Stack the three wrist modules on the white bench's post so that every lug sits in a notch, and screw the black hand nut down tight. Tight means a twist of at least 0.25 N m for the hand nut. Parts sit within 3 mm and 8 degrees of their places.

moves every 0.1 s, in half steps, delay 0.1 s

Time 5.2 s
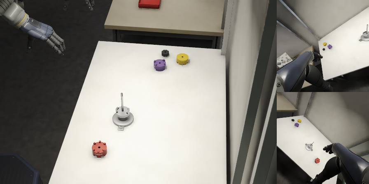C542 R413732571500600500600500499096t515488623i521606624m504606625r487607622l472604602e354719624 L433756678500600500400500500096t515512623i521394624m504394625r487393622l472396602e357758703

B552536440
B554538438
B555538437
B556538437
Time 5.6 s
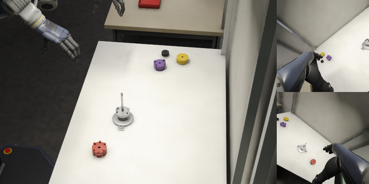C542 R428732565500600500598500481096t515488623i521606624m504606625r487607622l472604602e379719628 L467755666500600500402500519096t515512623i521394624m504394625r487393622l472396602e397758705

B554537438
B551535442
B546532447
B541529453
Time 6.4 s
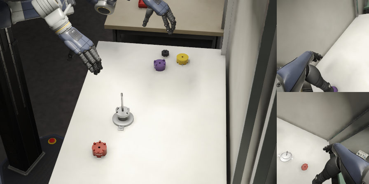C542 R447732551500600500589500454096t515488623i521606624m504606625r487607622l472604602e418719626 L514756637500600500411500546096t515512623i521394624m504394625r487393622l472396602e457758695

hold
hold
hold
hold
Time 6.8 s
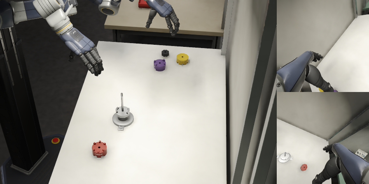C542 R446732551500600500588500453096t515488623i521606624m504606625r487607622l472604602e419719625 L514755636500600500412500547096t515512623i521394624m504394625r487393622l472396602e458758694

hold
hold
hold
hold
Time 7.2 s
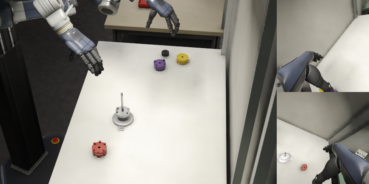C542 R448733551499600500588500453096t515488623i521606624m504606625r487607622l472604602e419719625 L515756636500600500412500547096t515512623i521394624m504394625r487393622l472396602e458758694

hold
hold
hold
Rr500498500
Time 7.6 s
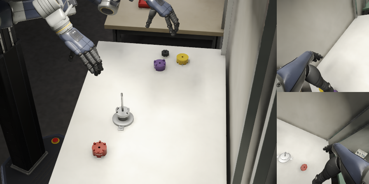C542 R447732551500600500588500453096t515488623i521606624m504606625r487607622l472604602e419719625 L514755636500600500412500547096t515512623i521394624m504394625r487393622l472396602e459758694

Ri501500500m501500500r500475500l501490505
Ri502500500m502500500r501445484l504460505
Rr502440459l507438484
Ri502500500r503461446l506447457
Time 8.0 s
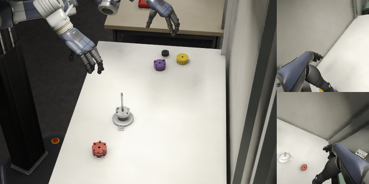C542 R447732551500600500588500453096t515488623i523605624m506606625r488553606l476564607e419719625 L514755636500600500412500547096t515512623i521394624m504394625r487393622l472396602e459758694

Rr502487461l503475456
Rl500497472
Rr500500496l500500493
Rl501500498
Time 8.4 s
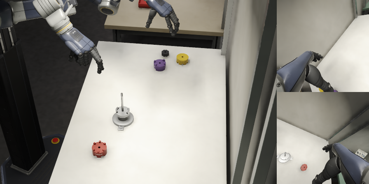C542 R447732551500600500588500453096t515488623i524605624m506606625r490540567l478538562e419719625 L514755636500600500412500547096t515512623i521394624m504394625r487393622l472396602e458758694

R497498497l501500498
R498496490498504499500
R497492480493508498500e506520482
R497490472491510496500e508532475
R498488466490512494500e509534471
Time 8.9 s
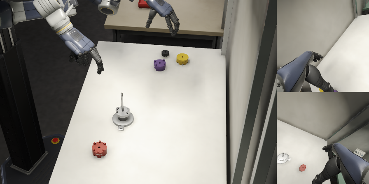C542 R447731548501600497586498450096t515488623i524605624m506606625r490540567l479539560e420722622 L514755636500600500412500547096t515512623i521394624m504394625r487393622l472396602e459758694

R498484459488514493500e510540463
R497482453484516494500e509550451
R497482451482516492500e504558450
R497484451480516493500e499562443
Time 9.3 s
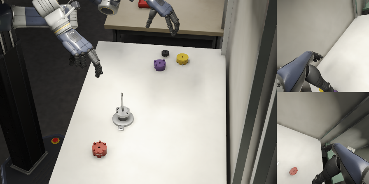C542 R448728538504599486580488441096t515488623i524605624m506606625r490540567l479539560e422732613 L514755636500600500412500547096t515512623i521394624m504394625r487393622l472396602e458758694

R499486453480516493500e493566436
R499494455480516494500e485570430
R500502459481514496500e476574426
R502512465483510498500e465576424
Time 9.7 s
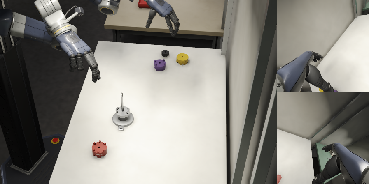C542 R448725528506595470572475435096t515488623i524605624m506606625r490540567l479539560e418748598 L514756636500600500412500547096t515512623i521394624m504394625r487393622l472396602e458758694

R503528470485506499500e453574425
R502546475488504503500e440574428
R502564481493504506500e429572435
R499582488499502506500e420566441
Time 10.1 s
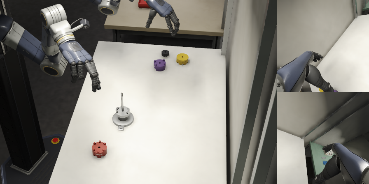C542 R449733521502592460569469434096t515488623i524605624m506606625r490540567l479539560e405764582 L514755636500600500412500547096t515512623i521394624m504394625r487393622l472396602e458758694

R493600496504500507500e408562450
R488614501509500510500e402554460
R484624504514502509500e402544470
R483622506517502504500e407534481
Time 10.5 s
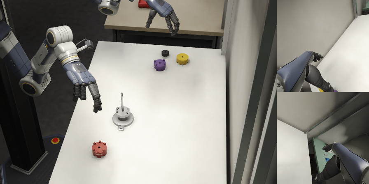C542 R448756520495593464570477433096t515488623i524605624m506606625r490540567l479539560e384776574 L514755636500600500412500547096t515512623i521394624m504394625r487393622l472396602e459758694

R486612510518500500500e417524489
R492598510518500496500e431516494
R498584509517500494500e446510497
R504572507516500490500e455508501
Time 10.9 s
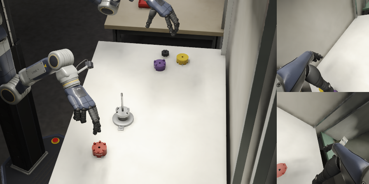C542 R446780523496597477570486429096t515488623i524605624m506606625r490540567l479539560e368780572 L514755636500600500412500547096t515512623i521394624m504394625r487393622l472396602e459758694

R505566511518500488500e460506504
R504562516520502487500e463504507
R503558520520504487500e467504510
R504554524519504485500e470504511
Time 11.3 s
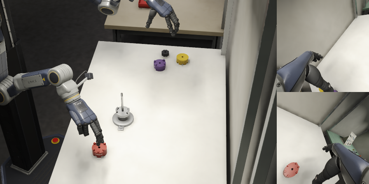C542 R448795526504599490568490427096t515488623i524605624m506606625r490540567l479539560e360781574 L514755636500600500412500547096t515512623i521394624m504394625r487393622l472396602e458758694

R505548528521504485500e474504512
R505542528521504487500e481502515
R505536528520504487500e485500514
R504530526518506488500e487500513
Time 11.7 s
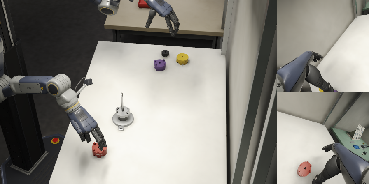C542 R450806533515599505564495424096t515488623i524605624m506606625r490540567l479539560e355782578 L514755636500600500412500547096t515512623i521394624m504394625r487393622l472396602e459758694

R506524523516506490500e490500511
R505518521514504490500e494500510
R504514518510504491500e494502508
R503510514509504494500
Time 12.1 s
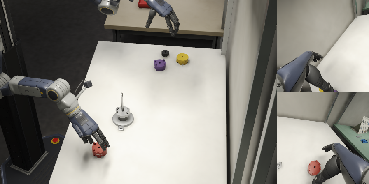C542 R452811538523596516561498421096t515488623i524605624m506606625r490540567l479539560e353782581 L514755636500600500412500547096t515512623i521394624m504394625r487393622l472396602e459758694

R500508510507502496500
R499504506503502497500
R499500502
hold
